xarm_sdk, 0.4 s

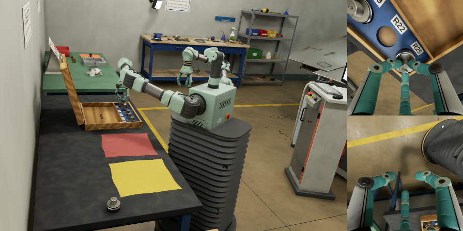R 420 -334 151, 0 0 -100, -25 97 0, 50, tips 0 -33 147, 28 16 146, -29 17 147. L 617 111 77, 0 0 -100, 70 72 0, 17, tips 0 16 145, 14 -8 145, -15 -9 145. Base. Camera -735 1570 761, 50 -78 -36, -81 -57 10
right.set_servo_cartesian([419.5, -334.0, 150.6, 179.9, -0.2, -165.3])
right.set_gripper_position(297)
right.move_thumb(0.0, -32.8, 146.6)
right.move_index(28.3, 16.2, 146.5)
right.move_middle(-28.6, 16.6, 146.7)
left.set_servo_cartesian([616.8, 110.5, 77.2, 180.0, 0.0, 135.7])
left.set_gripper_position(100)
left.move_thumb(0.0, 15.5, 144.6)
left.move_index(14.1, -8.0, 144.6)
left.move_middle(-15.2, -8.6, 145.4)
base.move(0.0, 0.0, 0.0)

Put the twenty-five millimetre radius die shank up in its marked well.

right.set_servo_cartesian([419.2, -333.5, 151.0, 179.9, -0.1, -165.2])
right.set_gripper_position(298)
right.move_thumb(0.0, -33.0, 147.0)
right.move_index(28.8, 16.6, 147.0)
right.move_middle(-28.8, 16.7, 147.3)
left.set_servo_cartesian([616.5, 110.8, 76.1, 179.9, 0.2, 135.7])
left.set_gripper_position(114)
left.move_thumb(0.0, -9.5, 129.4)
left.move_index(-18.7, 9.2, 117.6)
left.move_middle(19.6, 10.6, 116.5)
